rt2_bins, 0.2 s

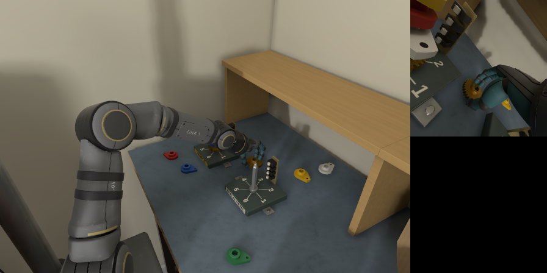R 553 236 17, 18 4 -98, 97 17 19, 37, tips 13 15 104, 21 64 106, 6 64 106. Base. Camera 125 -338 584, 35 76 -55, 89 -44 -4

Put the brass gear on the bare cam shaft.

0 128 128 131 128 128 128 125 128 126 128 128 129 128 128 129 128 128 128 128
